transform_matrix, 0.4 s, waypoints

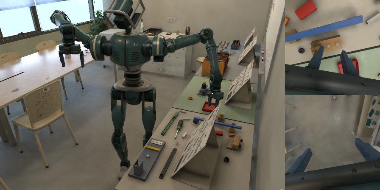R 389 -253 485, 0 0 -100, 0 100 0, 110. L 165 593 133, -1 -1 -100, -68 -73 1, 43. Base. Camera 1547 382 925, -87 -17 -46, -18 98 -3
right matrix: -1.000 0.000 0.000 0.389 0.000 1.000 0.001 -0.253 0.000 0.001 -1.000 0.485; gripper: 0.110
left matrix: 0.730 -0.683 -0.007 0.165 -0.683 -0.730 -0.006 0.593 -0.001 0.010 -1.000 0.133; gripper: 0.043
base: 0.000 0.000 0.000

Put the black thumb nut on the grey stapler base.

left matrix: 0.829 -0.559 -0.011 0.202 -0.559 -0.829 -0.007 0.697 -0.005 0.011 -1.000 0.136
